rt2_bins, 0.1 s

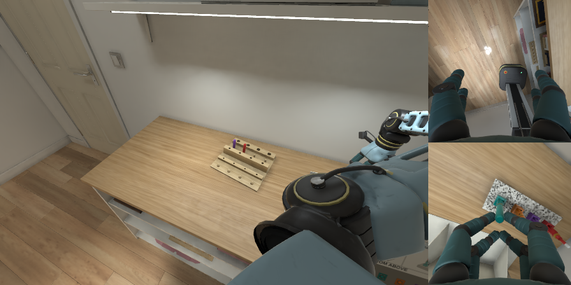R -11 -726 144, 0 0 -100, -64 -77 0, 10, tips 19 -13 131, 19 14 131, -19 6 131, -19 -7 131. L 509 213 340, 0 0 -100, 0 -100 0, 112, tips 19 66 131, 19 -66 131, -19 -66 131, -19 66 131. Base. Head -46 41. Camera 110 -62 633, 52 -54 -66, -72 -70 0

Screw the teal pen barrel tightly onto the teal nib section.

0 131 130 128 128 128 87 255 128 128 128 128 128 128 128 128 128 128 128 128 128 128 128 128 128 128 0 128 128 128 128 128 128 128 128 128 128 128 128 128 128 128 128 128
